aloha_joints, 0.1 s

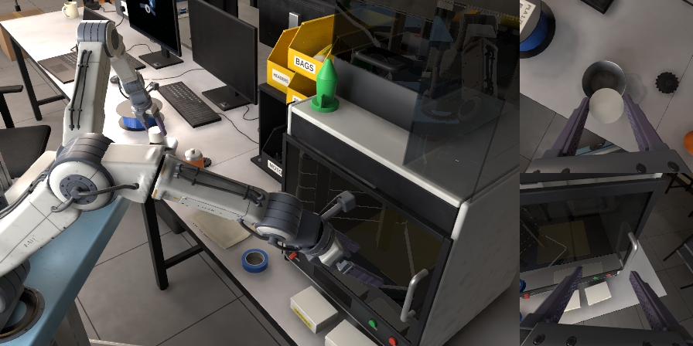R joints -7 38 75 35 26 135, 944 -41 1090, 64 33 -69, 44 -90 -3, 80. L joints 96 43 101 22 18 142, 254 716 882, 8 34 -94, 98 -22 1, 55. Torso joints 704. Camera 838 -668 1733, -12 80 -58, 99 14 0
[1.672, 0.742, 1.761, 0.378, 0.319, 2.480, 0.68, -0.121, 0.665, 1.315, 0.610, 0.461, 2.363, 0.99, 0.704]

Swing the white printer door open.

[1.672, 0.742, 1.761, 0.377, 0.319, 2.481, 0.56, -0.089, 0.755, 1.113, 0.384, 0.542, 2.616, 0.99, 0.704]
